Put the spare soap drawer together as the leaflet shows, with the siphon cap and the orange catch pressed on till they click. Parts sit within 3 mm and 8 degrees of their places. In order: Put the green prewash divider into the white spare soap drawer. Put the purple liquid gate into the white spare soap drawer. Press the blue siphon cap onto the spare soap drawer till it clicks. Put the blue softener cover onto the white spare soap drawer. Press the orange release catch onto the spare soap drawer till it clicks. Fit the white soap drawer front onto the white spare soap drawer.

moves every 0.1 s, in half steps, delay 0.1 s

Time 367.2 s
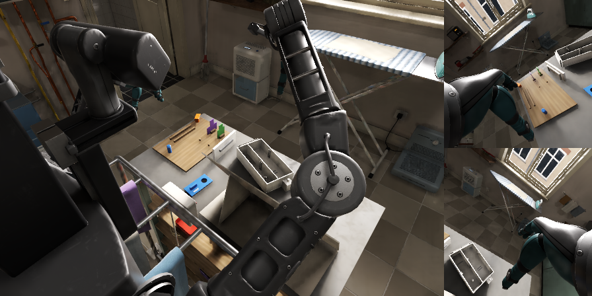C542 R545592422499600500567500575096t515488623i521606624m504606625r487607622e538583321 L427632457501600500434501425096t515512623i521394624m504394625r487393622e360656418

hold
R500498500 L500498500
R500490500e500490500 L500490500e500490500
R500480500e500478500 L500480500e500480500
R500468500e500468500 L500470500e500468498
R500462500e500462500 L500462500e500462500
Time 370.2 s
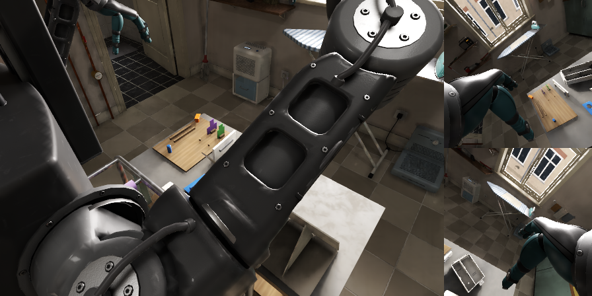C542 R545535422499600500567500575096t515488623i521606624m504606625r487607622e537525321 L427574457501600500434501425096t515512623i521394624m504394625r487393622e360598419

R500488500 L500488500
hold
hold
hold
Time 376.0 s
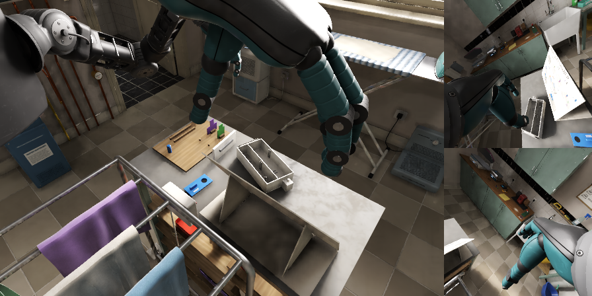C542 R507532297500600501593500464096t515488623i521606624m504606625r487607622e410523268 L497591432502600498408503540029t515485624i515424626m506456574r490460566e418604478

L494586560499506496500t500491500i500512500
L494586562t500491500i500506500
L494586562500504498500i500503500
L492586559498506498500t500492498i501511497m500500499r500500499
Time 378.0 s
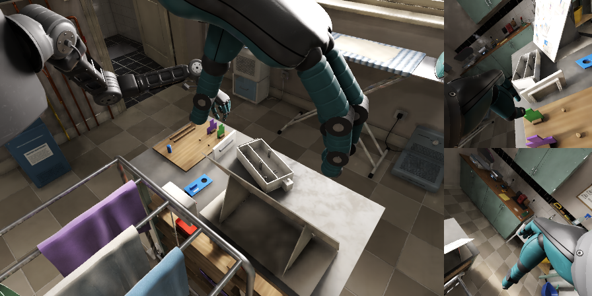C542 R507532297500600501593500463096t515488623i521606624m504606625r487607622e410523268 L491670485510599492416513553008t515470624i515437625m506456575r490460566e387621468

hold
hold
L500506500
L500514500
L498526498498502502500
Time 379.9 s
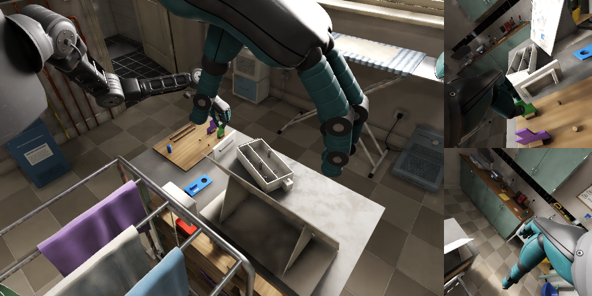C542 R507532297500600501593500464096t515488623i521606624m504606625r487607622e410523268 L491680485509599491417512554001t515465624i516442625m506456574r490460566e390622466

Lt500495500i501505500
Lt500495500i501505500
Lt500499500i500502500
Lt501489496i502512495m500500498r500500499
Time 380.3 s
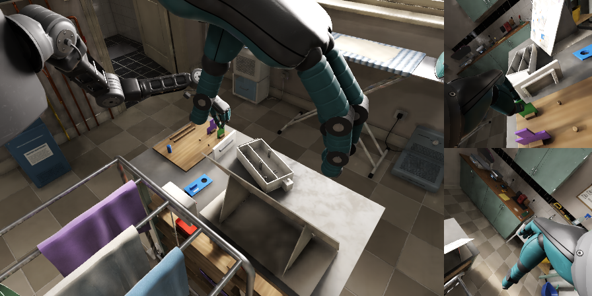C542 R507532297500600501593500464096t515488623i521606624m504606625r487607622e410523268 L491680485509599491417513554000t515461625i516446626m506456574r490460566e390622466

Lt502478490i504523488m500500497r500500497
Lt504468484i506527484m500500497
Lm500500497r500500497
L500496500t504469485i505529484m500500497r500500497
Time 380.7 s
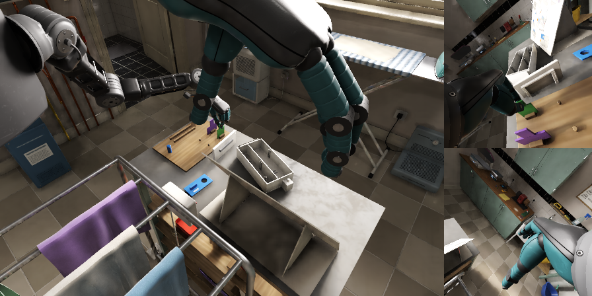C542 R507532297500600501593500464096t515488623i521606624m504606625r487607622e410523268 L491680485509599491417512554000t515459624i517448625m506456571r490459563e390622466

L500490500i506530484m500500497
L500478500m500500497r500500497
L500464500
L502448498t505471485i506531483m500500497r500499497
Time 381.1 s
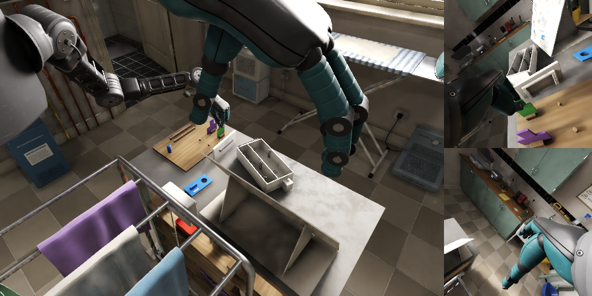C542 R507532297500600501593500464096t515488623i521606624m504606625r487607622e410523268 L491677485509599491417513554000t514459624i517448626m506456567r490459560e389621467

L505434495500502500500
L512432484500504500500m500500497r500499498
L523444465500508500500
L538462441498512500500
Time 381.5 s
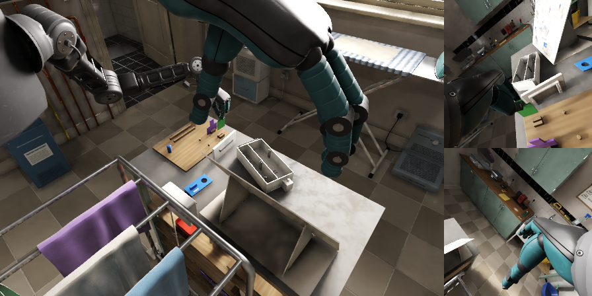C542 R507532297500600501593500464096t515488623i521606624m504606625r487607622e410523268 L492664483509599491418512555000t514459624i517448626m506456564r490458557e389620469

L553478421498516500500m500499499r500499499
L565490408498518500500
L568498400498520498500
L571500397498520498500
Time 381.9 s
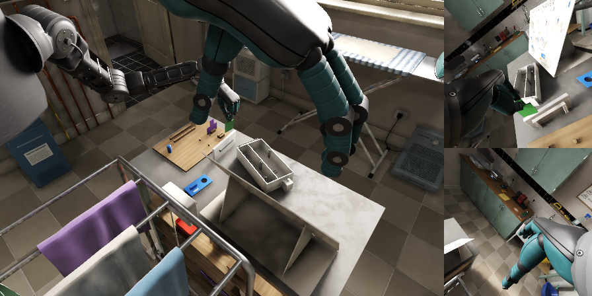C542 R507532297500600500593500463096t515488623i521606624m504606625r487607622e410523268 L504660466508599489425513565000t514459624i517448626m506455563r490457556e399620468

L571502397498520498500e575504470
L568504400498520498500e576502464
L563508406498520498500
L553516421498516498500t506471485
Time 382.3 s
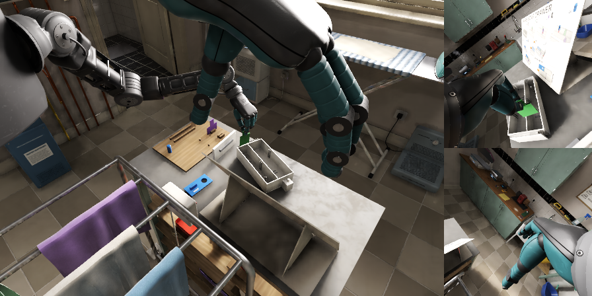C542 R507532297500600500593500463096t515488623i521606624m504606625r487607622e410523269 L518660445508599487435515575000t514459624i517448626m506455563r490457556e415620461

L540522441498512498500
L524526461
L511526481500504500500
L503518494
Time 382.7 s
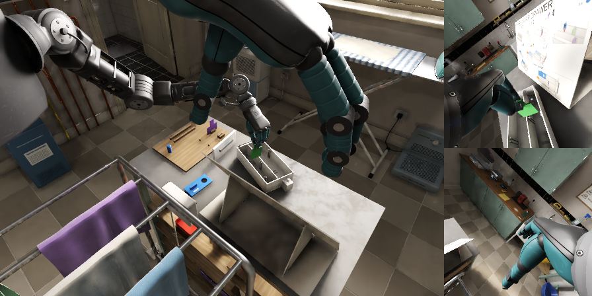C542 R507532297500600500593500463096t515488623i521606624m504606625r487607622e410523268 L526665433507599486441516580000t515459624i517448626m506455563r490457556e422619456

L502508500
L500502500
hold
hold
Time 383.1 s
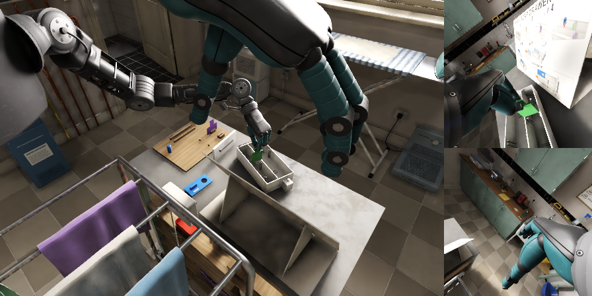C542 R507532297500600501593500464096t515488623i521606624m504606625r487607622e410523268 L526666433507599486442516580000t515459624i517448626m506455563r490457556e422620456

L500502500500498500500
L500504500498496498500
L498508500498496498500
L498512500
L500512500
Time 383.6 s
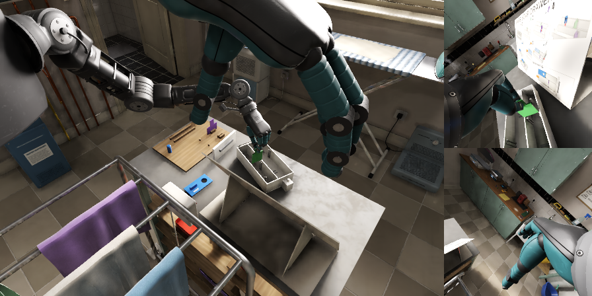C542 R507532297500600501593500464096t515488623i521606624m504606625r487607622e410523268 L526668433508599485440517579000t515459624i517448626m506455563r490457556e421620455

L500512500t507471485
L500512500
L500512500
L500512500
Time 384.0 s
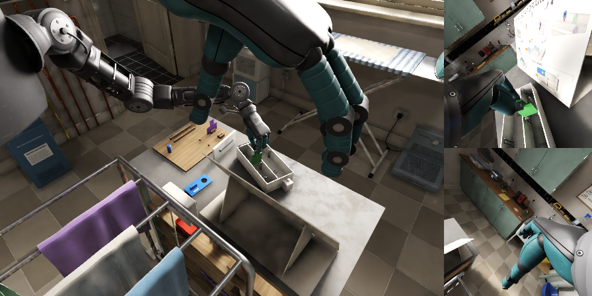C542 R507532297500600501593500463096t515488623i521606624m504606625r487607622e410523268 L526670433508599485440517578000t515459624i517448626m506455563r490457556e422621455

L500512500
L500512500
L500512500
L500512500
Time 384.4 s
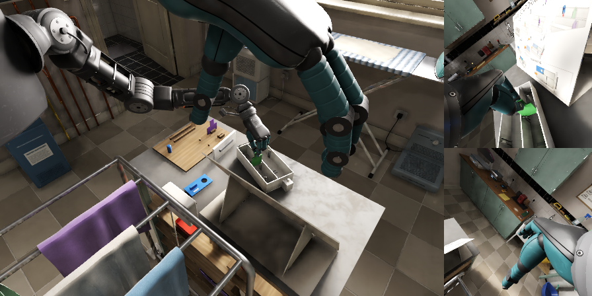C542 R507532297500600501593500463096t515488623i521606624m504606625r487607622e410523268 L526673433508599485440517579000t515459624i517448626m506455563r490457556e422621454

L500512500
L500512500
L500510500
L500510500
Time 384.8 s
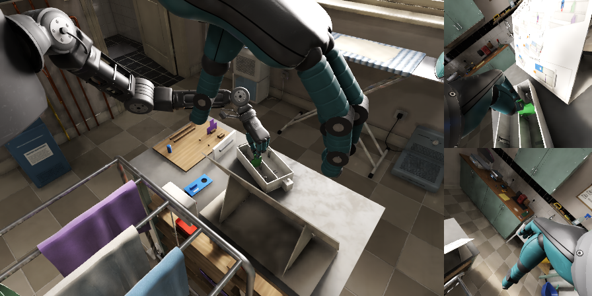C542 R507532297500600501593500464096t515488623i521606624m504606625r487607622e410523268 L526675433508599485440517579000t515459624i517448626m506455563r490457556e422621453

L500512500
L500512500
L500512500
L500512500
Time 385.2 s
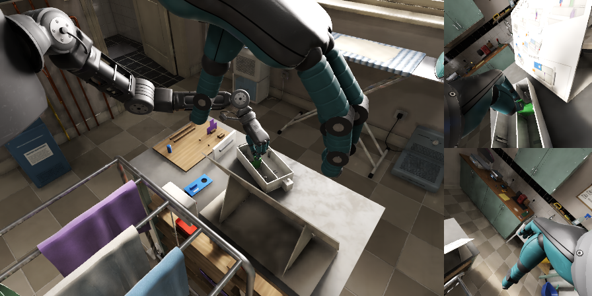C542 R507532297500600501593500464096t515488623i521606624m504606625r487607622e410523268 L526678433509599485440517579000t515459624i517448626m506455563r490457556e423621453

L500512500
L500512500
L500512500
L500508500
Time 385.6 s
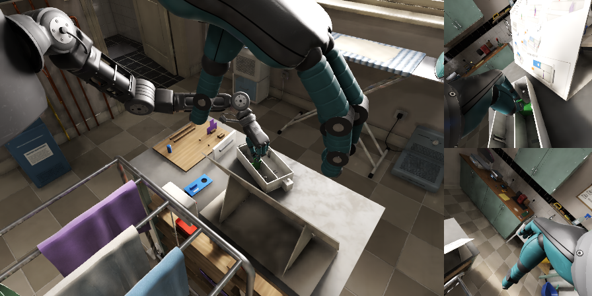C542 R507532297500600501593500464096t515488623i521606624m504606625r487607622e410523268 L526680433509599485440517579000t515459624i517448626m506455563r490457556e423621452

hold
hold
Lt504483493i503518492
L500500502t500498500i500502500
Lt500502500i500498500
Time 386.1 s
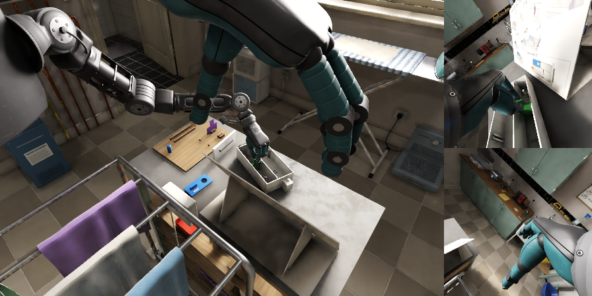C542 R507532297500600501593500464096t515488623i521606624m504606625r487607622e410523268 L526681433509599485440517579000t515459624i517447626m506455563r490457556e423621452

Lt500504500i499496500
Lt500509500i499491499m500500502r500501502
Lt500510500i498489499m500502504r500501505
Lt500506500i499493499m500501507r500502507
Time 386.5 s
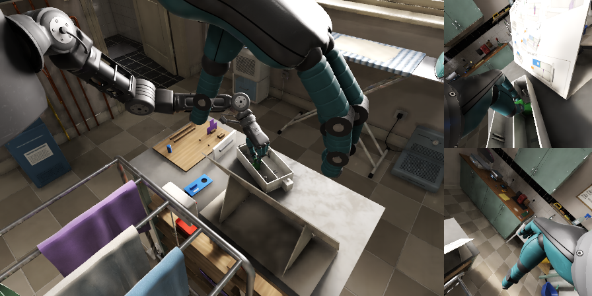C542 R507532297500600501593500464096t515488623i521606624m504606625r487607622e410523268 L526681433508599485440517579003t515466624i516441625m506455564r490458557e423621452

L500498498i499498500m500500504r500502506
L500490498m500500502r500501505
L498480502m500500502
L492468511500498500500i500501500r500500502
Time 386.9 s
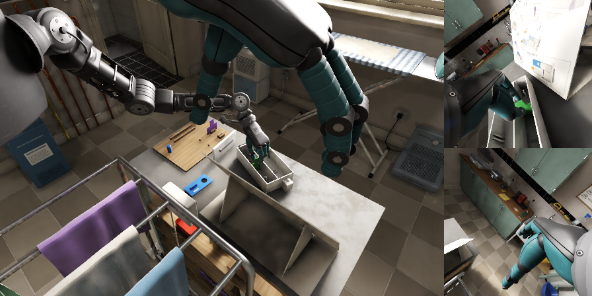C542 R507532297500600501593500463096t515488623i521606624m504606625r487607622e410523268 L526679433508599485440517579009t515470624i515436625m506457569r490460565e423621452

L483460524500496500500m500500502
L468462542500492500500m500500502
L453470562500490500500m500500502
L439484580502486502500m500500502
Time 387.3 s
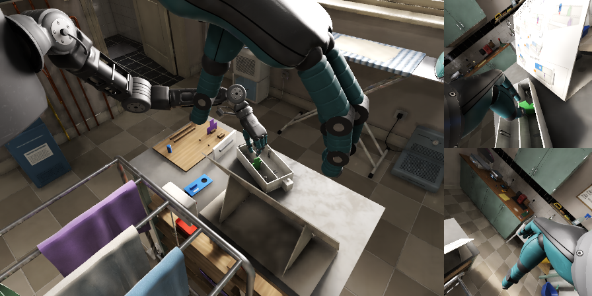C542 R507532297500600501593500464096t515488623i521606624m504606625r487607622e410523268 L521672439509599486437517576008t515470624i515436625m506457572r490460566e414622459

L429492591502484502500m500500502
L424496599502484502500
L424498601502484500500e426500524
L426498599502484500500
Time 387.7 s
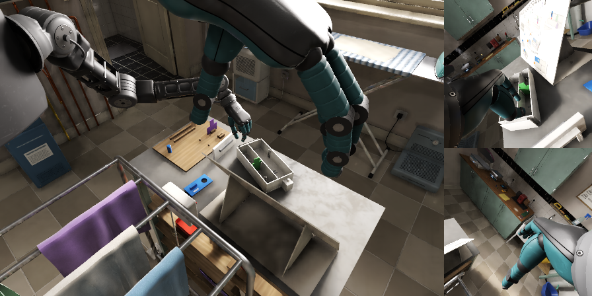C542 R507532297500600501593500464096t515488623i521606624m504606625r487607622e410523268 L506670459510599488429515569008t515470624i515436625m507457574r490460566e398622466

L426500597502484502500
L428498599502484502500
L430498597502484502500
L436500586502486502500
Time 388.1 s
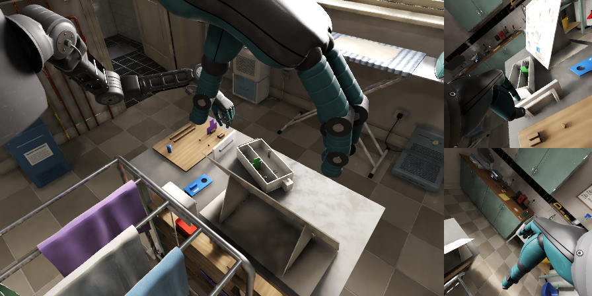C542 R507532297500600501593500464096t515488623i521606624m504606625r487607622e410523269 L491670480510599491421514560008t515470624i515437625m506457574r490460566e385620469

L446500571502488502500
L463498549500492500500
L478498531500496500500
L490500515
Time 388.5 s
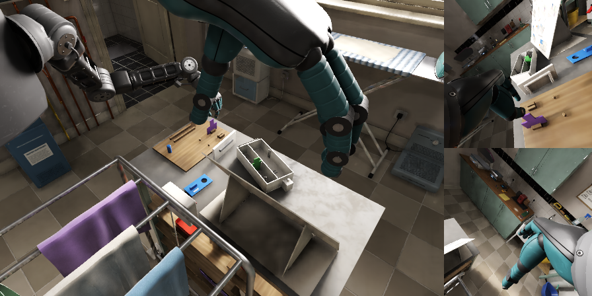C542 R507532297500600501593500464096t515488623i521606624m504606625r487607622e410523269 L481670493510599492417513554008t515470624i515437625m506457574r490460566e380618470

hold
hold
hold
L500508500
L500516500500500502500
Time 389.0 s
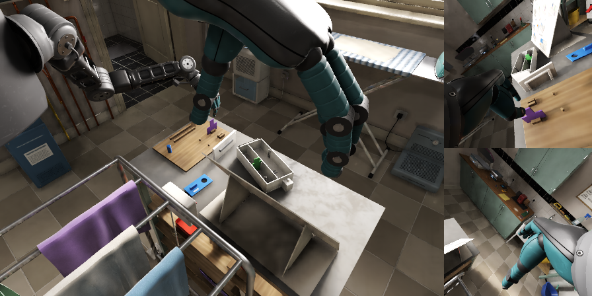C542 R507532297500600501593500463096t515488623i521606624m504606625r487607622e410523269 L480670494510599492416513553008t515470624i515437625m506457574r490460566e380618471

L500526500499500504500
L502530500499502504500
L502532500
L500530500
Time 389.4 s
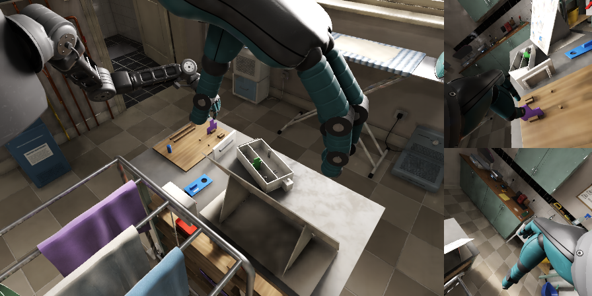C542 R507532297500600501593500463096t515488623i521606624m504606625r487607622e410523269 L480675494508599491417511554008t515470624i515437625m506457574r490460566e382619470

L500524500
L500514500
L500506500
hold
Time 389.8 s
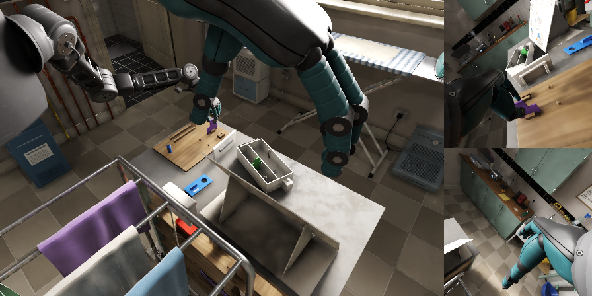C542 R507532297500600501593500464096t515488623i521606624m504606625r487607622e410523269 L480679494508599492417511554008t515470624i515437625m506457574r490460566e383619470

hold
hold
Lt500496500i501505500
hold
Lt500496500
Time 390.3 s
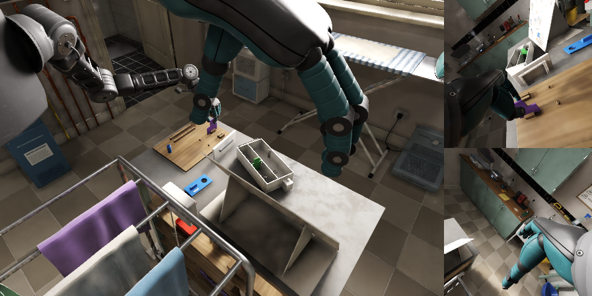C542 R507532297500600501593500464096t515488623i521606624m504606625r487607622e410523269 L480680494508599492417511554004t515467624i516440625m506457574r490460566e383619470

Lt500496500i500505500
Lt500496500
Lt499496500i500505500
Lt500496500i501505500
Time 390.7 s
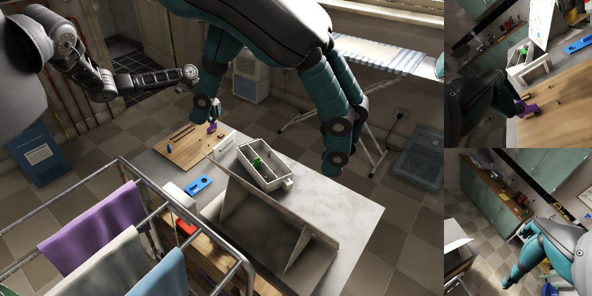C542 R507532297500600501593500464096t515488623i521606624m504606625r487607622e410523269 L480680494508599492417511554000t515463624i516445626m506457574r490460566e383619470

Lt500496500i501505500
Lt500499499i500502499
L500494500t501488496i502513495m500500499r500500499
L500484500t503476490i504522489m500500497r500500497
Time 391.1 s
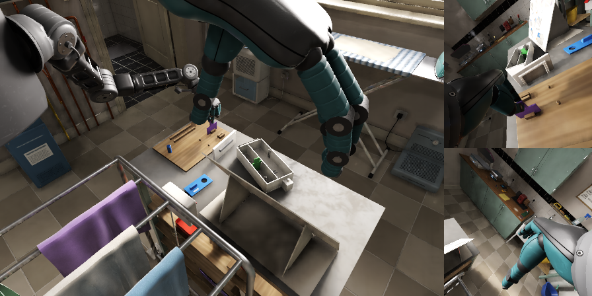C542 R507532297500600501593500464096t515488623i521606624m504606625r487607622e410523269 L480679494508599492417511554000t515463625i517449625m506457574r490460566e383619470

L502466500t504468484i505526485
L502452500m500500497r500500497
L507438495t505468485i506529484m500500497r500500497
L514432488498502500500t505471486m500500497
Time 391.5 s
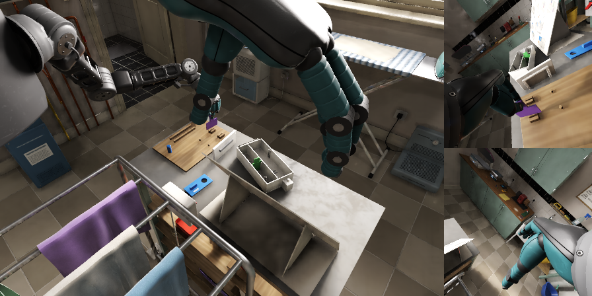C542 R507532297500600501593500464096t515488623i521606624m504606625r487607622e410523269 L480670494508599492417511554000t514459623i517448625m506457570r490460562e381618471

L532438472498506500500m500500497r500500497
L552454457498510500500
L575474438498516500500t506471486m500500497r500499497
L589488423498518498500
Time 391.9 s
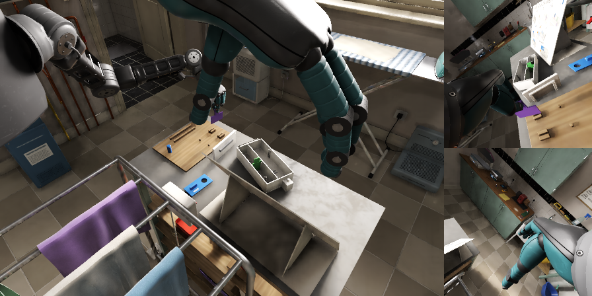C542 R507533297500600501593500463096t515488623i521606624m504606625r487607622e410523269 L490660486507599490421512560000t514459624i517448626m507457566r490460558e388616474

L598496417498520498500
L601500413498520498500m500499498r500499499
L602500415498520498500
L602500415498520498500
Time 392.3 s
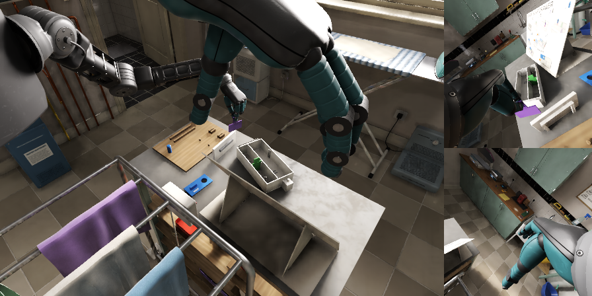C542 R507532297500600500593500463096t515488623i521606624m504606625r487607622e410523269 L512660468507599488430514571000t514459624i517448626m507456564r490458557e408615472

L598504419498518498500m500499499r499499499
L589510423498516498500
L571518439500514498500
L552522457500510498500
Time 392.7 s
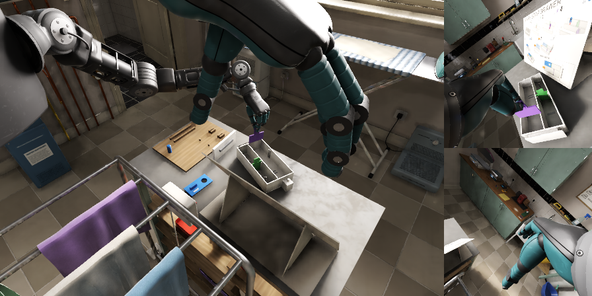C542 R507532297500600500593500463096t515488623i521606624m504606625r487607622e410523269 L530661452506599486440515579000t514459624i517448626m507455563r489457556e428611464

L530524476500506498500
L512522487t507471485
L503514496
hold
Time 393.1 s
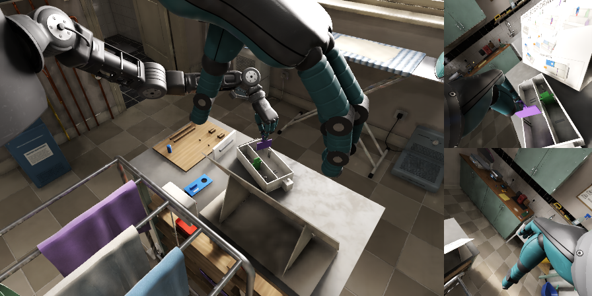C542 R507532297500600500593500464096t515488623i521606624m504606625r487607622e410523269 L534666448506599486442515580000t514459624i517448626m507455563r489457556e434610460

hold
hold
L498502500498492500500
L498504500496484499500
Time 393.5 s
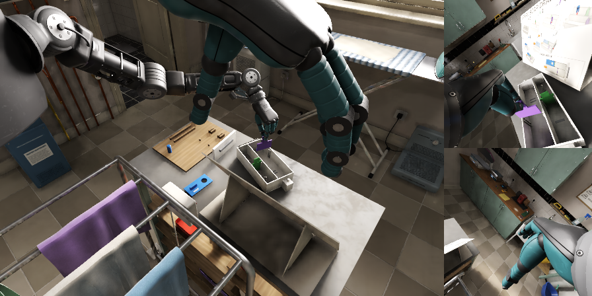C542 R507532297500600501593500463096t515488623i521606624m504606625r487607622e410523269 L534666448507599486441516579000t514459624i517448626m507455563r489457556e433611460

L496506499496484499500
L498508500496490499500
L500506500498494498500
hold
